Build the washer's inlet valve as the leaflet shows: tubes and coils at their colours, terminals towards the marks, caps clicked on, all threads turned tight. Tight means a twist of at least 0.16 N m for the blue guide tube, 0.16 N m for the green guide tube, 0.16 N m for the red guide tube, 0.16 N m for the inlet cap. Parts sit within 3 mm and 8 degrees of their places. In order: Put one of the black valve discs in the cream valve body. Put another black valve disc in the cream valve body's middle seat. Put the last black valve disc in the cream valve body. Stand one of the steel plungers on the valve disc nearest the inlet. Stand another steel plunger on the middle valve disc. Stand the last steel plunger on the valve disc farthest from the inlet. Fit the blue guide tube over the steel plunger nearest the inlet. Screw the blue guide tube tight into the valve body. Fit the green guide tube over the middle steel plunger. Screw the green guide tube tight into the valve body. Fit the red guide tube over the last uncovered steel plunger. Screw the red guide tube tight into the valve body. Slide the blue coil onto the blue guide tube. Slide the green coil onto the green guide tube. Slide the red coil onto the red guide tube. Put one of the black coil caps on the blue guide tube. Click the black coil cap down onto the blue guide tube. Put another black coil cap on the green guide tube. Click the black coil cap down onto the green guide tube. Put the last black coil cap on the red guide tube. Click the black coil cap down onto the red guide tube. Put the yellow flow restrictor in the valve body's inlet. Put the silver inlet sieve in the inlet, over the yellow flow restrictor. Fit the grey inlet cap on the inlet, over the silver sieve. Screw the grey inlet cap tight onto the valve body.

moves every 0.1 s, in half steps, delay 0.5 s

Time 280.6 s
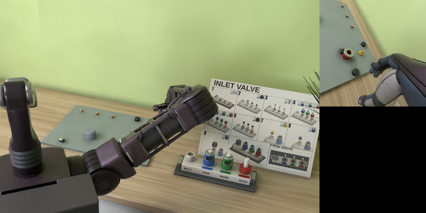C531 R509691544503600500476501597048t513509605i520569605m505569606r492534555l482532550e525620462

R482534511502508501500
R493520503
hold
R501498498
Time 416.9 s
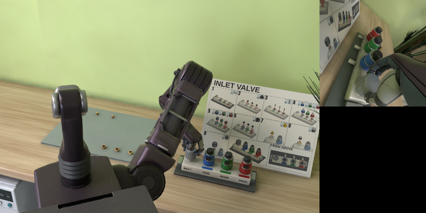C531 R535699514500600500582500442030t506518603i523560605m505563605r491536547l482535543e525611477

R498498499502504501500t498499500i501500500m500502501
Rt497497500i501502500m500504501
R500498500500498500500t498495500i501504500m500506500
R498498499500470500500t503491500i499508500m500509500r500499503l500500502
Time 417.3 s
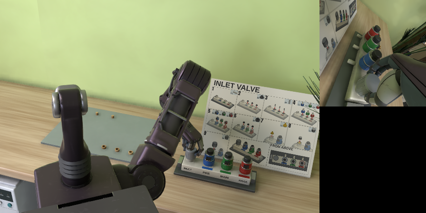C531 R535699514500600499581500441031t507518604i522561605m505562605r491536547l482535543e524611478

R498498499500438500500t505493501i498506500m500505500l500499503
R500498497500412500500t506496501i497504500m500501500r500498506l501498505e530482465
R501498496500396500500i498500500r500500504l500499503e566496449
R500500497501390498500t503501500r500500503l500500503
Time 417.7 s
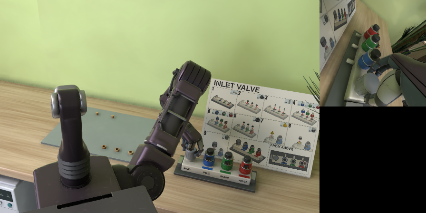C531 R535699514500600500580500440036t505516604i523563605m505565605r491536547l482535543e524611478

R498500499503388500500r500500502l500500502
R496498499500386500500
R497498498500388500500r500500502
R498500499503390500500r500500501l501500501e550500428
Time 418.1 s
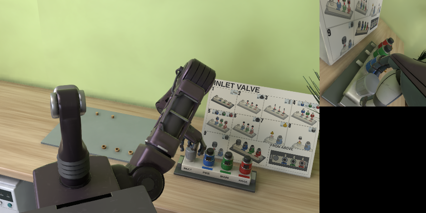C531 R535699514500600499599500484049t510508604i521569605m505570605r492534551l482533547e527608474

R498500499503388500500r500500501
R498498499501386498500r500499501
R500498500500388500500
R500498500500388500500
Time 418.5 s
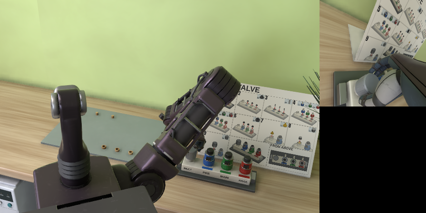C531 R535699514500600499580501560047t512509604i520569605m505570605r492534554l482533549e540607461

R500498500500392500500e493502520
R500498500500402500500
R501500498500420500500
R500500500500454500500
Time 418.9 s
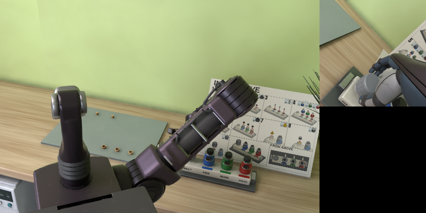C531 R534699514500600500511500599047t512509604i520569605m505570605r492534555l482533550e548607448

hold
R497498500500498500500
hold
Rt500505500i500495500m500495500
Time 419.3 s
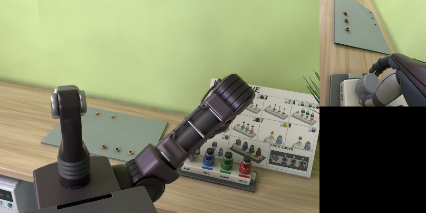C531 R535699513500600500441500580047t512509604i520569605m505570605r492534556l482533550e547607450

hold
Rt500505500i500495500m500495500
Rt500504500i500495500m500495500
R497498500500502500500t500504500i500495500m500495500
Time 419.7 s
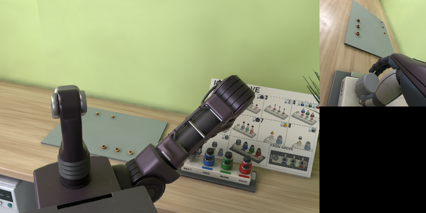C531 R535699514500600500430500572047t512509604i520569605m505570605r492534556l482533550e548609452

Rt500504500i499500500m500495500
R500500500500504500500t501510498i499496499m500496498r500500499
R500500500500520500500t502521495i499491498m500491497r500500497l500500498
R498500499500538500500t503530491i499485497m500487495
R498498499500548500500
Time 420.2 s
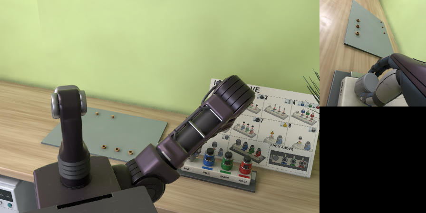C531 R535699514500600500430500572037t513514604i520564605m505564605r492534556l482533550e548609452

R497498500500548500500t505530490i497484496m499485495r500500498l500500498
R499498502501548498500t508529490i497484496r500500498
R499498502500548497500t511529490r500500498l501500498
R498498499498548499500t513529490r500500498l501501498
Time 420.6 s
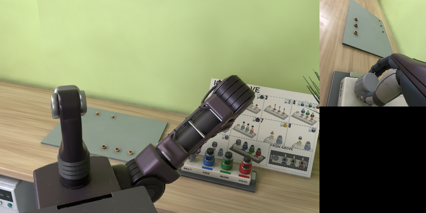C531 R535699514499600500435500576033t512516604i520562605m505562605r492534555l482533549e548608452

R498498499500548500500
R497498498500530500500t516529490r500500498l500500498
R497498498500512500500t518529490i495484495r500501498l500500498
Rt520528490
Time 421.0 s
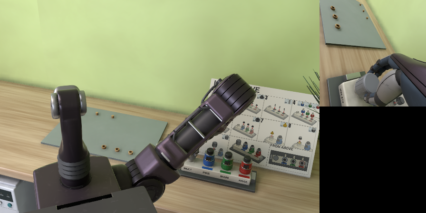C531 R535699514499600500464500593030t506518604i521560605m505561605r492533552l482533547e547606448

hold
Rt514522494i498487497m500492498
Rt505507499i500495499m500497499
R490498497500502500500t500499500i501501500m500501500
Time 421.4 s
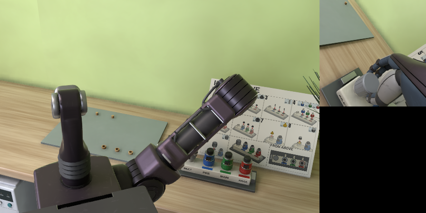C531 R535699514500600500492500600028t502519603i523560605m505560605r492533550l483534545e548606447

R491498499t500497500i500503500m500503500
Rt501495500i500505500m500505500
R494496498t506485500i499515499m500515500r500500502l500499502
R496490499t509485501i499510500m500515500r500499505l500499504
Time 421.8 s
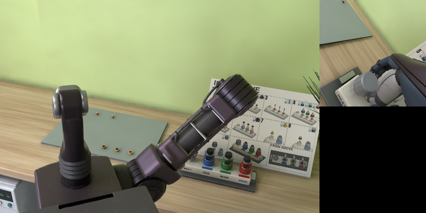C531 R536699514500600500494500600028t505519603i520561605m505558605r492534548l482534543e548606447

R497478500t508490501i499506500m500509500
R497466500t504498500m500501500
R483452503t501502500i500499500r500500502l500500501
R468446506l500500501
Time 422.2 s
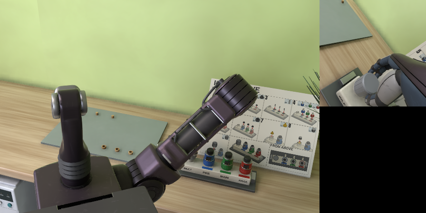C531 R535699514500600500495500600037t504515603i521565605m505563605r492534548l482534543e548606447

R452454512t500502500r500500502l500500501
R447466516500502500500l500500501e461476509
R444474516l500500501e482490504
R435478517l500500501e502502504
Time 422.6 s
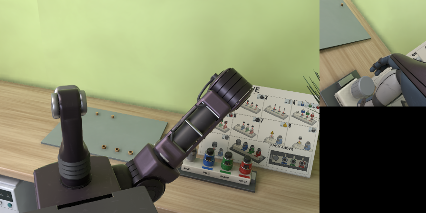C531 R535694514500600500495500600058t512503604i520574605m505574605r492533553l482533547e544602447

R418478522l500500502e516516509
R412482523e523526519
R421488520e523530526
R437496516e520530530
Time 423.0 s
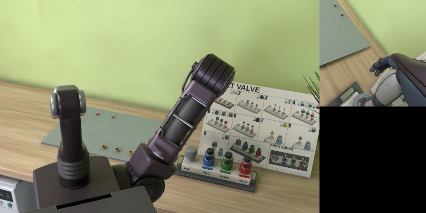C531 R525685517500600500496500600055t512505604i520573605m505573605r492533555l482533548e533593448

R455504511e519530529
R471504506e515524521
hold
hold
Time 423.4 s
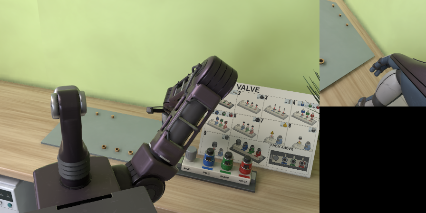C531 R509681521500600500496500600055t512506604i520573605m505573605r492533555l482533550e535596450

R498500499
hold
hold
hold
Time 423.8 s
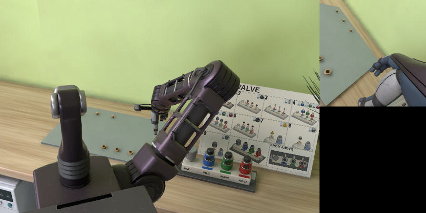C531 R501682523500600500496500600055t512506604i520573605m505573605r492533555l482533550e538601455

hold
hold
hold
hold
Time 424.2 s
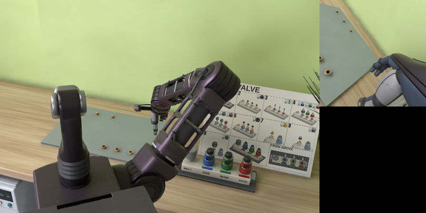C531 R501682523500600500496500600055t512506604i520573605m505573605r492533555l482533550e538601456

hold
hold
hold
hold
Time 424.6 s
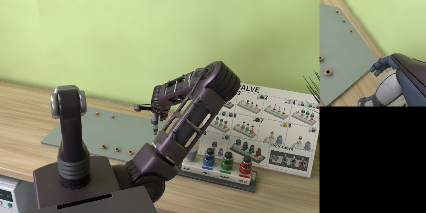C531 R501682523500600500496500600055t512506604i520573605m505573605r492533555l482533550e538601456

done
